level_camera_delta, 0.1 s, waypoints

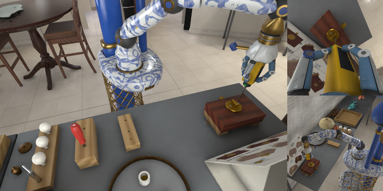R 380 412 525, 1 100 4, 81 -3 59, 35, tips 0 -18 145, 26 13 146, -25 14 145. Base. Camera 649, -4 68 74, 100 5 0

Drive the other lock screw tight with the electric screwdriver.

R500501500500500500486t501525485i464481477m537483476 B500500500
